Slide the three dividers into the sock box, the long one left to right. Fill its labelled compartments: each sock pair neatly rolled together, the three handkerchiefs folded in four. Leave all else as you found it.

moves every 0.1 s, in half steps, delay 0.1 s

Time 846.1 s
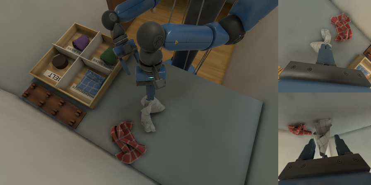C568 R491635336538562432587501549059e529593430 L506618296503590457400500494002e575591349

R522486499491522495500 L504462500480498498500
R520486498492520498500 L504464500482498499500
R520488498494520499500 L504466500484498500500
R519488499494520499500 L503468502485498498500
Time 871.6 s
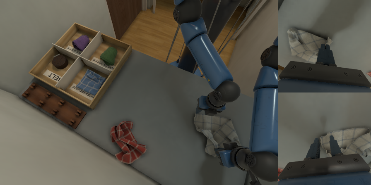C568 R569668293499600497599500484032e541585365 L577660249498599512402500480002e605588316

R502528489505498499500
R500526496
R500524500
R499524502
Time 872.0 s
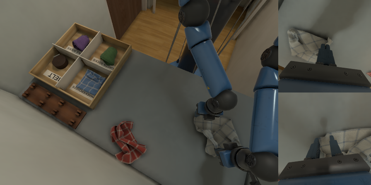C568 R569674292500600500599500485032e543581359 L577660249498599512402500480002e605588316

R500518500
R500510500
hold
hold
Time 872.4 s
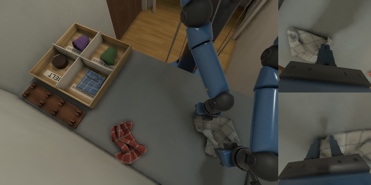C568 R569677291500600500599500485032e543580357 L577660249498599512402500480002e605588316

hold
R502500501
R502502501502500501500
R500504500
R500504500
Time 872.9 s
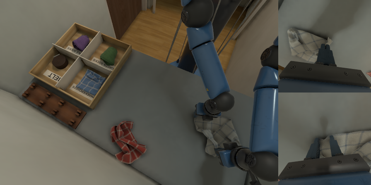C568 R569677291499600500599501485032e544579356 L577660249498599512402500480002e605588316

R500504500
R500502500
hold
R499502502
R500504500500500500493
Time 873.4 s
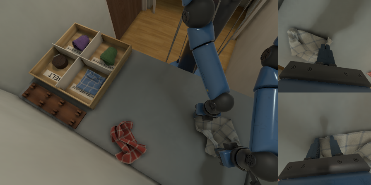C568 R569678291499600500599501485032e544578355 L577660249498599512402500480002e605588316

R502504501
R504504500500500500490
R506504501
R506502501502500501490
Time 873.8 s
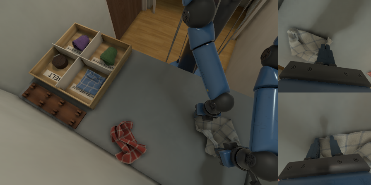C568 R570678291500600500599500485022e545577355 L577660249498599512402500480002e605588316

R506504501502500501492
R506504501500500500492
R509504501500500500493
R509504501
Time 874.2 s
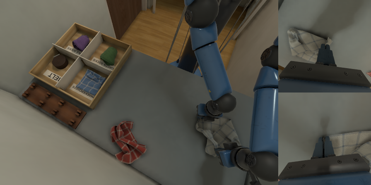C568 R572678291500600500599500485004e546576353 L577660249498599512402500480002e605588316

R506504501500500500495
hold
hold
hold
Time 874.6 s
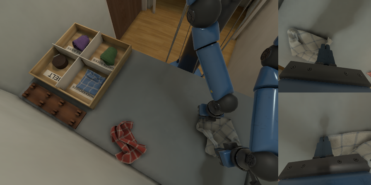C568 R573678291500600500599500485002e547575352 L577660249498599512402500480002e605588316

hold
R501498503e500494500 L500494500
R501484503e500482500 L500482500e502482501
R499466502e500468500 L500466500e502468501
R499454502e497464505 L500454500e502460501
R499452502e496464507 L502452501500498500500e502458501
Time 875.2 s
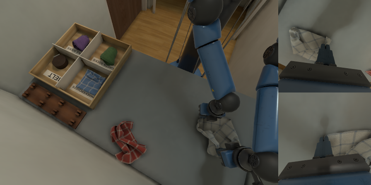C568 R573673291500600500599500485002e547570353 L577655249498599512402500480002e605582316

R499458502e500458500 L501458503e502460501
R500472500e504454489 L499472502e500464500
hold
hold
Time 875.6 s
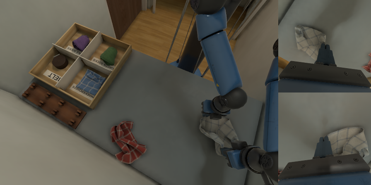C568 R573665291500600500599500485002e547561352 L577647249498599512402500479002e605575316

R500500500
hold
hold
R493482505500494500500 L499490502499498502500
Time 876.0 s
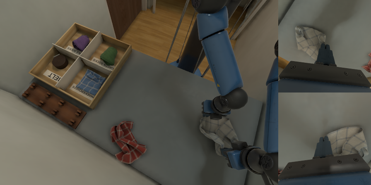C568 R573665291500600500599500485002e547562352 L577647249498599513402500479002e605575316

R483464509499488502500 L498482503497496501500
R479456513499486502500 L498478508497494501500
R477450516497482501500 L496476511497494501500
R474446517496480502500 L496474514496494502500
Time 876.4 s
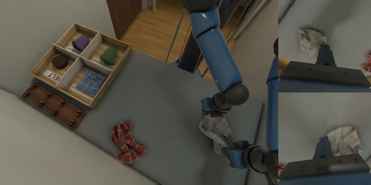C568 R569657293499600499600501493002e541572364 L577644250496599511403499476002e606576319

R473446519498480503500 L498472515496494502500
R473448519498480503500 L499474518499492502500
R471452518498480503500 L497474517499492502500
R470452520498480503500 L498472520497492501500
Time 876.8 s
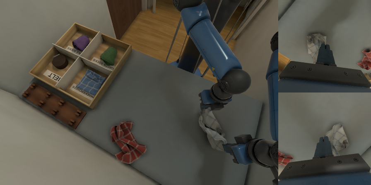C568 R563646297498600496600503508002e536577374 L576638253494600508404497471002e607578324

R469452521500476504500 L499470522496488502500
R469452526500474504500 L498470527496482502500
R470454529500472504500 L499468530496482502500
R470454531499472506500 L499468534496482502500
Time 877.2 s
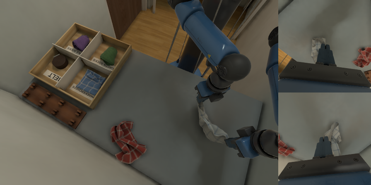C568 R557635302496600495596505526002e532580382 L576631259492600504408494461002e609581331

R471454534499472506500 L500468537496482502500
R471456534500472504500 L500470539495482504500
R471460534498474503500 L501470542495482504500
R471464534497474505500 L502472545496482502500
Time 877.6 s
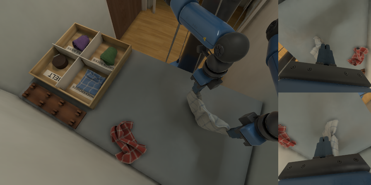C568 R550625309494600492588509546002e529582390 L576624267489599499415490449002e613583341

R473470535499472506500 L503474543496482502500
R474474533500474504500 L503476543496480502500
R474476533500478504500 L503480546496480502500
R474478533499480506500 L505482547496480502500
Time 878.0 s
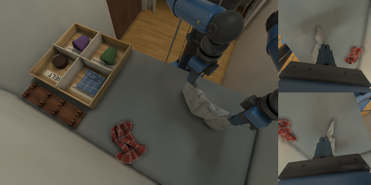C568 R544619317493599489577512562002e527583398 L576618277488599494423487437002e617583351

R475480532497480505500 L506482550496480502500
R475480532498480503500 L507482552497480501500
R475482534498480503500 L506484554496480500500
R475484534497480505500 L507486555495480501500
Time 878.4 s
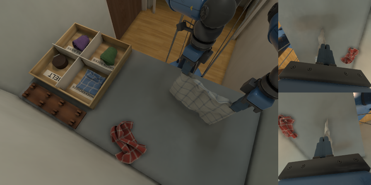C568 R538614324491599486566516573002e524584406 L578614288488599489434484427002e623583361

R477486533499482506500 L508486558496480502500
R478490534499482506500 L509488561496480502500
R478492534497480505500 L511490562496480502500
R481494528498484503500 L509492552496484502500
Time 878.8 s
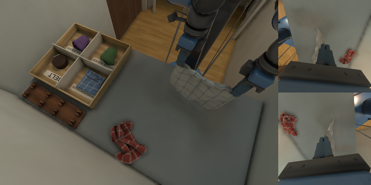C568 R533612332490598483554520582002e522583415 L580612301489598483446480418002e633580372

R491498516499492502500 L505494528
L500498507500498500500
hold
R499500497
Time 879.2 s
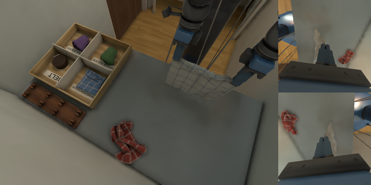C568 R532611335489598482549521585002e522583418 L581611306489598481451478416002e636579374

hold
hold
hold
hold
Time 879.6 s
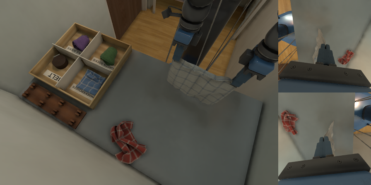C568 R531611334490598482549521585002e522583418 L580611306489598481451479415002e636579374

L500500500
hold
hold
hold
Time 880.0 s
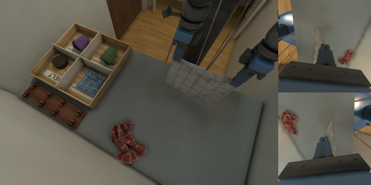C568 R531611334490598482549521584002e522583418 L580611306489598481451479415002e636579374

hold
hold
hold
hold
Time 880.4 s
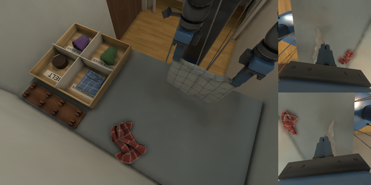C568 R531611334489598482549521584002e522583418 L581611306489598481451479416002e636579374

hold
hold
hold
hold
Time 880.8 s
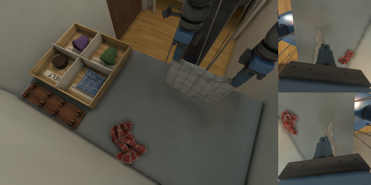C568 R531611334490598482549521584002e522583418 L581611306489598481451479416002e636579374

hold
R500508500503498499500 L500510500503500499500
R498516499 L498518499
R498520496503500499500 L498522496504500498500
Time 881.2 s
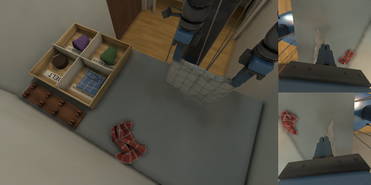C568 R531612334490598483549520585002e522583418 L581612306490598483451480415002e636579374

R497522494504500498500 L497522494
R495522493 L496522491503498499500
R494524490503500499500 L494524490504498498500
R490524485504500498500 L490524485504500498500
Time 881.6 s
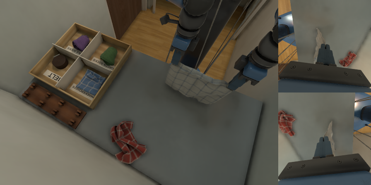C568 R530617333491598485549518585002e522583417 L580617304491598485451482414002e634580372

R487524479505500496500 L487524479504500498500
R485526470505500496500 L484526472506500497500
R482526467506500497500 L482528467506500497500
R480526467505500499500 L482526467504500498500
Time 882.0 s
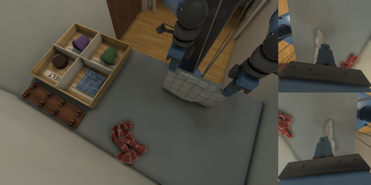C568 R528623328494599489549513586002e524583410 L577623299494599489451487414002e628582366

R481526468504500498500 L481526468504500498500
R484526472504500498500 L482526471504500498500
R484524472503500499500 L484524472504500498500
R482526471503500499500 L484524472504500498500
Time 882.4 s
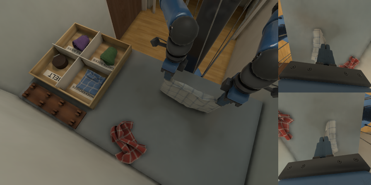C568 R523629321496600493550509586002e524583403 L573629292496600492450491414002e622583359

R481526468504500498500 L483526469504500498500
R483526469504500498500 L481528468504500498500
R483528469504500498500 L481528468
R482528467 L481528468503500499500
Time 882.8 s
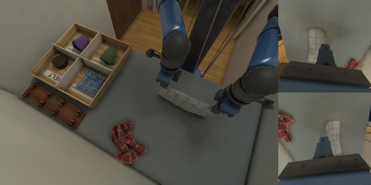C568 R520635314497600496550505587002e524583395 L569636286498600495450495413002e617584352

R481528468503500499500 L481528468504500498500
R481528468504500498500 L482528467504500498500
R481530466504500498500 L482530467504500498500
R479530465504500498500 L481530466504500498500
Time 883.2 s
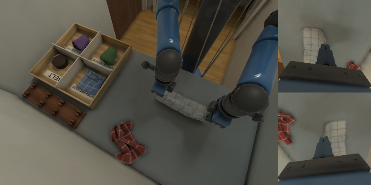C568 R515642307499600498550502587002e522581386 L565642278499600498450498413002e611583343

R481528468 L481528468
R489516482501500498500 L489516480502500501500
hold
R502498501
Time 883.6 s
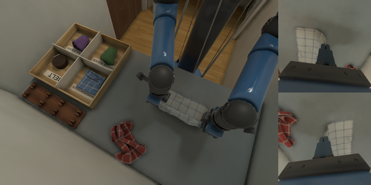C568 R512647301500600500550499587002e521580380 L561647272500600500450500413002e607582338

hold
hold
hold
L498502499
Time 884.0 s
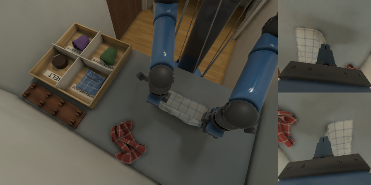C568 R512647301500600500550500587002e521580380 L562647273500600500450500413002e607582338

hold
hold
L500498500
hold
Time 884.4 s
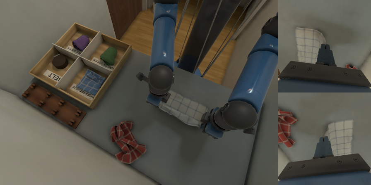C568 R512647301500600500550500587002e521580380 L561647273500600500450500413002e607582338

hold
hold
R503502511 L507502511
R507504525 L516504521
